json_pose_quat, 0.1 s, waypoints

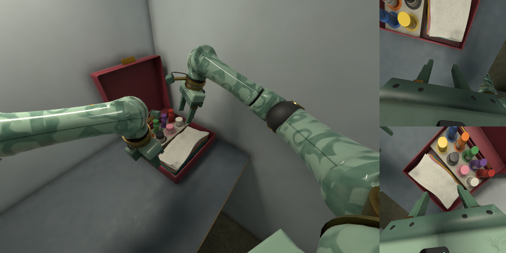R 577 -219 220, 11 24 -96, 99 -6 10, 69. L 462 -44 165, 11 -10 -99, -88 -47 -5, 46. Camera 150 -36 565, 68 -32 -66, -43 -90 0
{"right": {"position": [0.577, -0.219, 0.220], "rotation": [0.050, -0.717, -0.684, -0.124], "gripper": 0.069}, "left": {"position": [0.462, -0.044, 0.165], "rotation": [0.014, 0.854, -0.515, 0.075], "gripper": 0.046}}

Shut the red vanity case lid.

{"right": {"position": [0.586, -0.209, 0.238], "rotation": [0.079, -0.751, -0.639, -0.146], "gripper": 0.074}, "left": {"position": [0.460, -0.030, 0.168], "rotation": [0.004, 0.852, -0.518, 0.082]}}
